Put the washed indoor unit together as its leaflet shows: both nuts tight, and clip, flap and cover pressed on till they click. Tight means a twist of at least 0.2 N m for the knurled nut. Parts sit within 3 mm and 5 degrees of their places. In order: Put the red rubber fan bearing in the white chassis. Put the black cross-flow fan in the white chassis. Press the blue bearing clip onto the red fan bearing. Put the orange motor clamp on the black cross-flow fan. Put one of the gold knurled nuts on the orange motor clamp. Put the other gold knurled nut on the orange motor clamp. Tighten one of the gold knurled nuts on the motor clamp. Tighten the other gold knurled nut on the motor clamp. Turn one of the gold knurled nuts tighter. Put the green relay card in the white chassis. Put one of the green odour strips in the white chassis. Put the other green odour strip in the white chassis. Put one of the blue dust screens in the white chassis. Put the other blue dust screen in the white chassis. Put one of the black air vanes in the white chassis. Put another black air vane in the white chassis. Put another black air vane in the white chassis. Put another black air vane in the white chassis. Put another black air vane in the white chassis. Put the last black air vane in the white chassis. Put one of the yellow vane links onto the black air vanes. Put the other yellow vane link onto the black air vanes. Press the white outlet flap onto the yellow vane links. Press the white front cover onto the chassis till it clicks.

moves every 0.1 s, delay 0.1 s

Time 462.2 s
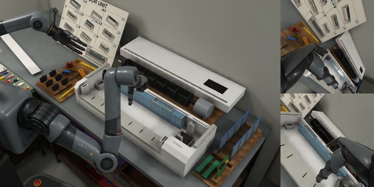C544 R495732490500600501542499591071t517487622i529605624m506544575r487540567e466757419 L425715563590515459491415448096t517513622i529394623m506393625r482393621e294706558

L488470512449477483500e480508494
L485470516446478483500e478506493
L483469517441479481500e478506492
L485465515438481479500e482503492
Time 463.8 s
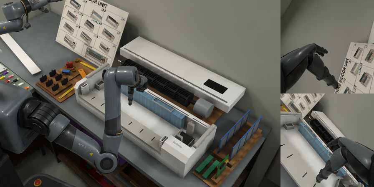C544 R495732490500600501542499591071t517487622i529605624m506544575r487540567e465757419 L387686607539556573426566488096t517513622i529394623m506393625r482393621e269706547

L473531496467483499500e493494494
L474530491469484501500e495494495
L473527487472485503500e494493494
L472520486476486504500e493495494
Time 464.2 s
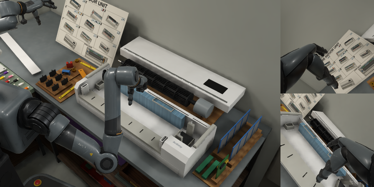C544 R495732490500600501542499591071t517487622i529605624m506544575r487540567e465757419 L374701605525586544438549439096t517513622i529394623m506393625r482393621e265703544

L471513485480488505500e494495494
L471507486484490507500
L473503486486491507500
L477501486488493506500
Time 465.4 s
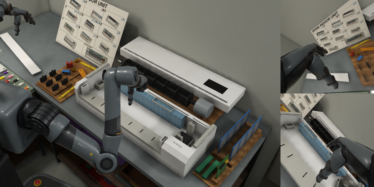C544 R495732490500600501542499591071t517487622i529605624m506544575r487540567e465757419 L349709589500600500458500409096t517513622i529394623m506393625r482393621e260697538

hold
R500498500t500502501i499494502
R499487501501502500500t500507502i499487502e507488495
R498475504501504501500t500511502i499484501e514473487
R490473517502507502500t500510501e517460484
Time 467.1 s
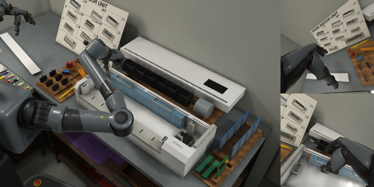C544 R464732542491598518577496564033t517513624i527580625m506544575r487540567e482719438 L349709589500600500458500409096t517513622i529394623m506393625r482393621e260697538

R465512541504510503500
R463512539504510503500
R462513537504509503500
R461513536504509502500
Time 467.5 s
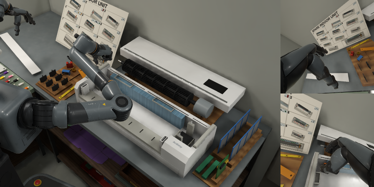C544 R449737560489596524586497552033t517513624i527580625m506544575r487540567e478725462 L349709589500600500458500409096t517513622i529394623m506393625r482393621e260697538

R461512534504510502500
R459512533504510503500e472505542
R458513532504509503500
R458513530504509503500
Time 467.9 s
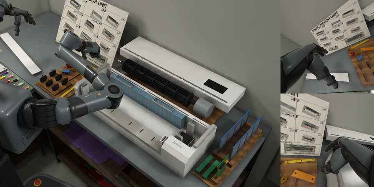C544 R432743576489594531592498538033t517513624i527580625m506544575r487540567e467729484 L349709589500600500458500409096t517513622i529394623m506393625r482393621e260697538

R458513529504509503500
R457512529504509503500e461502531
R456513529504509503500e458499529
R456513529504510503500e455497526
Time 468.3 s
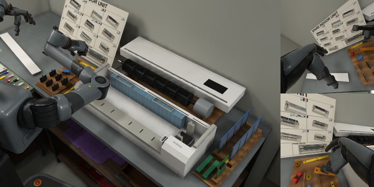C544 R413748590490592537597501525033t517513624i527580625m506544575r487540567e450731499 L349709589500600500458500409096t517513622i529394623m506393625r482393621e260697538

R458515528504510503500e453497522
R467526522504509503500e464495515
R478537514504507502500e475503507
R490539507503505502500e485512501
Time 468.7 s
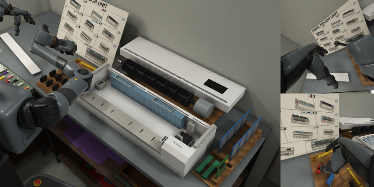C544 R396757602492590543599504510033t517513624i527580625m506544575r487540567e431729509 L349709589500600500458500409096t517513622i529394623m506393625r482393621e260697538

R498534502502503502500e494514498
R501522499
R501509499
hold
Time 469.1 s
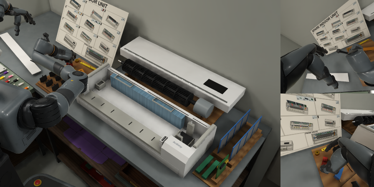C544 R393771604493588546600506505033t517513624i527580625m506544575r487540567e426733509 L349709589500600500458500409096t517513622i529394623m506393625r482393621e260697538

hold
hold
R501505499500501500500
R501510499
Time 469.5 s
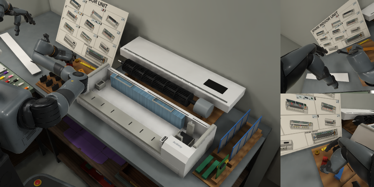C544 R393771604493588547600506505033t517513624i527580625m506544575r487540567e427734509 L349709589500600500458500409096t517513622i529394623m506393625r482393621e260697538

R500512499
R500511499
R500510500
R500509500
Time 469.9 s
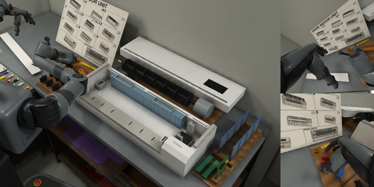C544 R393776604493588547600506504033t517513624i527580625m506544575r487540567e426736508 L349709589500600500458500409096t517513622i529394623m506393625r482393621e260697538

R500507500
R500504500
hold
hold
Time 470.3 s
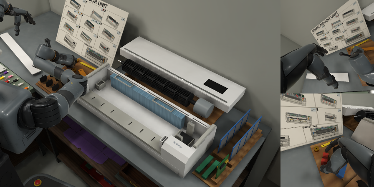C544 R393779604493588547600506504033t517513624i527580625m506544575r487540567e425737508 L349709589500600500458500409096t517513622i529394623m506393625r482393621e260697538

hold
Rt500505500i499495500
hold
Rt500505500
Rt500504500i499495500
Rt500504500
Rt500504500i499495500
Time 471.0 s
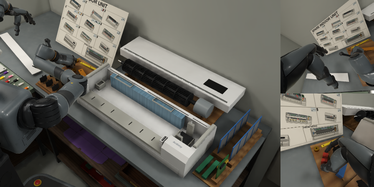C544 R393779604493588547600506504025t517518624i526574625m506544575r487540567e425737508 L349709589500600500458500409096t517513622i529394623m506393625r482393621e260697538

Rt500504500i499495500
Rt500504500
Rt501503499i500498499
Rt501508498i499492498m500500498r500500498
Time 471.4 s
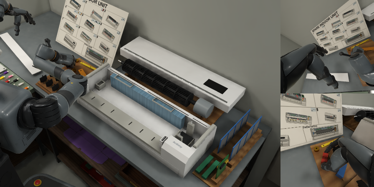C544 R393779604493588547600506504019t517521624i526570625m506544575r487540567e426737508 L349709589500600500458500409096t517513622i529394623m506393625r482393621e260697538

Rt501514497i499486496m500500497r500500497
Rt501515497i499485496m500500497
R500493499t502515497i499485496m500500497r500500497
R500481500500499500500t503515497m500500497r500500497
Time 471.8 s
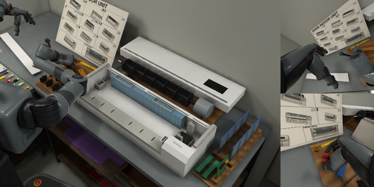C544 R393779604493588546600506504017t515523623i525569624m506544572r487540564e426737508 L349709589500600500458500409096t517513622i529394623m506393625r482393621e260697538

R503468499500497500500m500500497r500500497e511486502
R510459496500495500500m500500497r500500497e520483500
R521460491500494500500e531486494
R534471485499493500500m500500497r500501497
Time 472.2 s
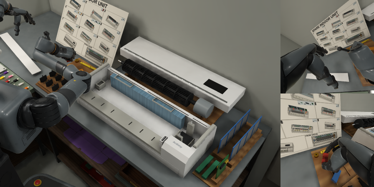C544 R396764602490588546599506510017t515523623i525568624m506544568r487540560e431732508 L349709589500600500458500409096t517513622i529394623m506393625r482393621e260697538

R542479481499492500500
R545482479500492501500m500500497r500501498
R543483477500492501500e544498470
R541484474499492500500e542496466
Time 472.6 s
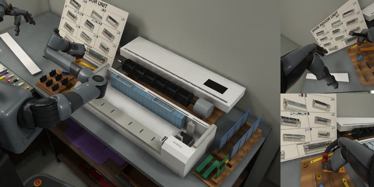C544 R414754594484588545597506521017t515523623i525568624m506544565r487541558e450731499 L349709589500600500458500409096t517513622i529394623m506393625r482393621e260697538

R538484470499492500500t504515497m500501499r500501499e539495463
R535484466500492500500e536496459
R532485463500491500500e533495456
R528486459499492500500e530494452
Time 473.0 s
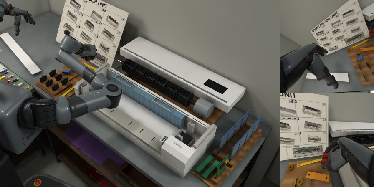C544 R430747579479588543594506534017t516523623i525568624m506545564r487542557e467729483 L349709589500600500458500409096t517513622i529394623m506393625r482393621e260697538

R525486457499492500500e525492451
R523487457499492500500e522489447
R523488456499492500500
R523488456500492501500
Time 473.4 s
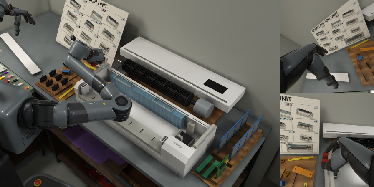C544 R441741560474588539589506545017t516523623i525568625m506545564r487542557e479726460 L349709589500600500458500409096t517513622i529394623m506393625r482393621e260697538

R522496460500491501500
R519511467499490500500
R510526484499491500500
R500539505500493500500
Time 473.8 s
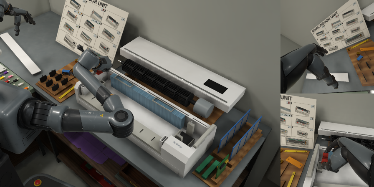C544 R449743544469588535582506557017t516523623i525568625m506545564r487542557e482717433 L349709589500600500458500409096t517513622i529394623m506393625r482393621e260697538

R496542516500495500500
R495537516500496500500
R496525510
R498512503
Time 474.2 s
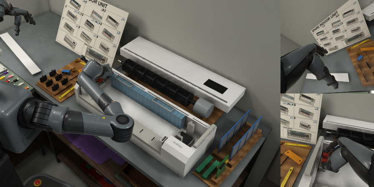C544 R447759550466588532577506564017t516523623i525568625m506545564r487542557e481726434 L349709589500600500458500409096t517513622i529394623m506393625r482393621e260697538

hold
hold
R500500500
hold
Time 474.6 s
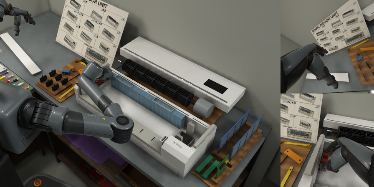C544 R447761550467588533577506563017t516523623i525568625m506545564r487542557e481728435 L349709589500600500458500409096t517513622i529394623m506393625r482393621e260697538

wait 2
R499501499500501501500
R499502498500502501500
R500502499e500498500
R500503500
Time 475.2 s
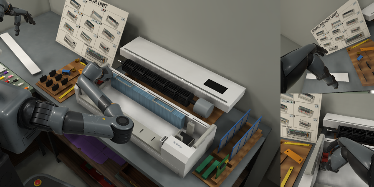C544 R447762550466588533578506562017t516523623i525568625m506545564r487542557e481728434 L349709589500600500458500409096t517513622i529394623m506393625r482393621e260697538

R501503501
R501503501
R501503500
R500503500
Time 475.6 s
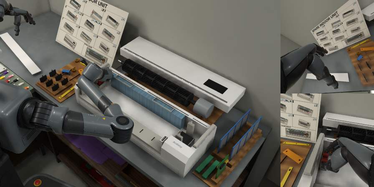C544 R447763550466588534578506562017t516523623i525568625m506545564r487542557e481728435 L349709589500600500458500409096t517513622i529394623m506393625r482393621e260697538

R500502500
R499503500
R499506500
R500508500
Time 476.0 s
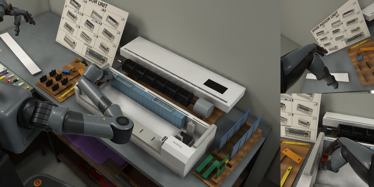C544 R447764550466588533578506562017t516523623i525568625m506545564r487542557e480729435 L349709589500600500458500409096t517513622i529394623m506393625r482393621e260697538

R500506500
hold
hold
hold
Lm500507500r500502500
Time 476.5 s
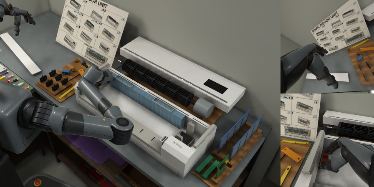C544 R447766550466588534578506562017t516523623i525568624m506545564r487542557e480730434 L349709589500600500458500409096t517513622i529394623m506393625r482393621e260697538

Lm500533495r502520501
Li500501500m500555474r504551488
Lm500551458r505562459
Lm500529461r503543448
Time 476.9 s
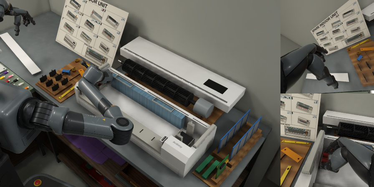C544 R447766550466588534578506562017t516523623i525568624m506545564r487542557e480730434 L349709589500600500458500409079t517513622i529395624m506439610r485431617e260697538

Lr501516460
Lm500503492
Lm500501494r500500495
Lr500500498
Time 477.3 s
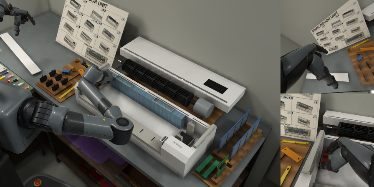C544 R447766550466588534578506562017t516523623i525568624m506545564r487542557e480730434 L349709589500600500458500409071t517513622i529395624m506456579r487460568e260697538

Re496515501
R499500500e491532500
Re487539501
Re484541503
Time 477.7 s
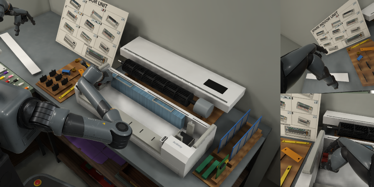C544 R447766550466588534578506562017t516523623i525568625m506545564r487542557e478737434 L349709589500600500458500409071t517513622i529395623m506457575r487460567e260697538

Re480541505
Re477541506
Re474539508
Re471537509
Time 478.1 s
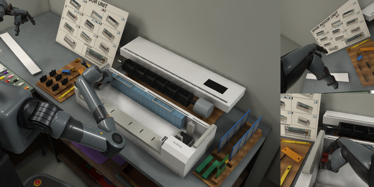C544 R447766550466588534578506562017t516523623i525568625m506545564r487542557e470755436 L349709589500600500458500409071t517513622i529395623m506457575r487460567e260697538

Re469535511
Re467532512
Re465529514
Re463526515
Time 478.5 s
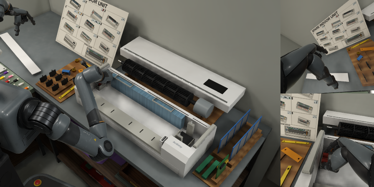C544 R447766550466588534578506562017t516523623i525568625m506545564r487542557e457770441 L349709589500600500458500409071t517513622i529395623m506457575r487460567e260697538

Re472517511
hold
hold
hold
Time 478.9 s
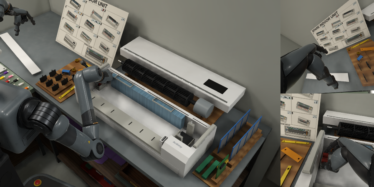C544 R447766550467588534578506562017t516523623i525568625m506545564r487542557e445777445 L349709589500600500458500409071t517513622i529395623m506457575r487460567e260697538

Rt502510498i499491498 L514504499501500499500t500496501i499509501
Rt501502500i500498500 L528508498502500497500t500490502i499515502
Rt500499500i500501500 L541511497503501497500t500489501i499516501
Rt500498500i500501500 L549513496504501496500t500488500i499513500
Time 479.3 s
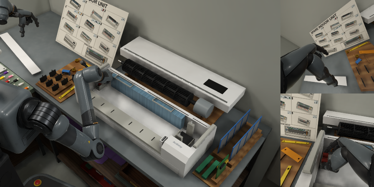C544 R447766550467588534578506562019t516522624i526570625m506545564r487542557e446777445 L357711589502600502458503409058t517506623i528406625m506457575r487460567e263699541

Rt500498500i500501500 L553514495505501495500t500488500i499511500
Rt500498500i500502500 L553515495505501495500t500487500i499512500
Rt501494500i501506500m500499503r500499503 L553515495504501495500t500486500i499512500
Ri501506500m500500506r500499505 L552514495504501496500t500488500i500505500e537508516
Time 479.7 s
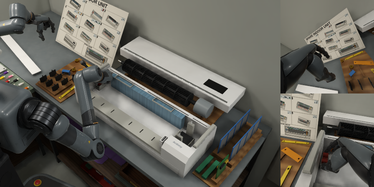C544 R447767550467588534578506562022t516520624i526572625m506545564r487542557e446777445 L381718586509599509457512410036t517491624i526422625m506457575r487460567e279706552

Rt500496500m500500506r500500506 L552514495505501496500t500495500i500501500
R500497500t500499500i500501500m500500506r500499506 L552514496505501495500t500493499i499511498m500500499r500499499
R500488500m500499505r500499505 L552514496505501495500t500502500i500503500m500499500r500499500
R500478499500500499500m500499504 L552515496505501495500t500497500
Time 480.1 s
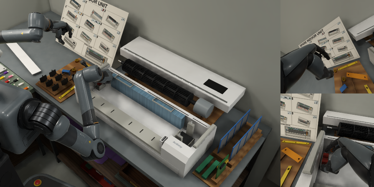C544 R447766550467588534578506562029t517515624i526577625m506544571r487541564e446778446 L404724584515598515457520412021t517481623i526431624m506456574r487460566e297710559

R501465499499501497500r500500502 L552515496505501495500t500489499i499508498m500500499r500500499
R502459499498501496500 L548514496504501495500t500497500i500498500m500500501r500501500e538506500
R502473499m500500501 L529509498
R501491500499500499500 L509503500501500498500m500500501r500500501
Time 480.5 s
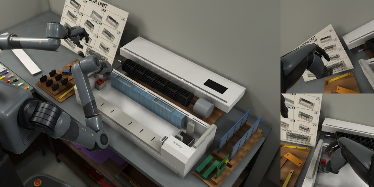C544 R448751550471590533579504561028t517515624i526577625m506544574r487540566e450773455 L426730582521596520457527414015t517476623i525433624m506456575r487460566e315713560

R499499500
hold
hold
hold
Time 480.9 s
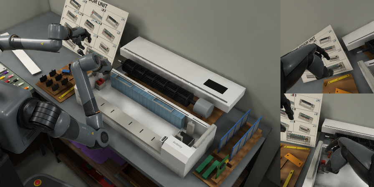C544 R448750550471590532579504561028t517515624i526577625m506544575r487540567e451772456 L427730582522595521457528414021t517479623i526428625m506456575r487460567e317714560

R518494492498500496500t500505500i499495500 L522506498502500498500
R536488485497501492500t501511498i499489498m500500499r500500499 L544512497504501496500
R546491482496502492500t500502500i500498500m500501500r500499500 L554515495505501496500e541505491
R548496481496502492500t500505499i499495499r500499500 L555515494505501496500e543502488
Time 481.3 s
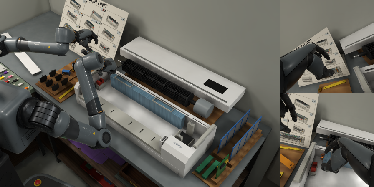C544 R458747545478593530580500560018t517522623i526570624m506544575r487540566e454770455 L439734582525594524458533415021t517479623i526428625m506456575r487460567e325715558

R546497481496501491500t499498501i500503501r500500501 L553514495505501495500
R545496481496501491500 L552513495505501494500
R546497481496502491500t500498501m500499500 L552514495505501495500
R546498481497502491500 L549515495504501495500
